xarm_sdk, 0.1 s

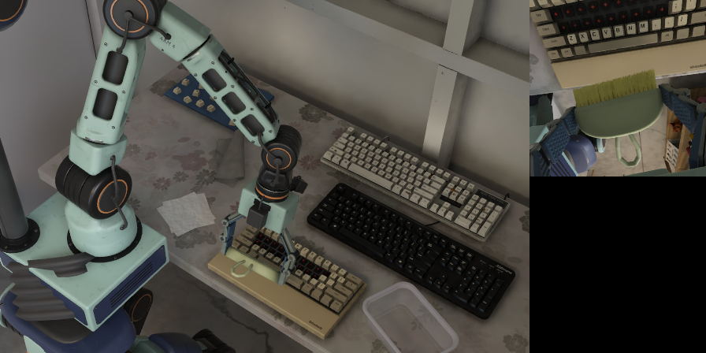R 169 -272 103, -23 5 -97, 10 -99 -8, 120. Base. Camera -599 -873 1332, 56 42 -71, 60 -80 0
arm.set_servo_cartesian([168.7, -271.7, 103.2, -175.5, 13.0, 6.8])
arm.set_gripper_position(740)
base.move(0.0, 0.0, 0.0)

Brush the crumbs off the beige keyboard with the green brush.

arm.set_servo_cartesian([218.1, -245.9, 105.1, -172.2, 7.1, 12.7])
arm.set_gripper_position(663)
base.move(-0.1, -0.2, 0.0)
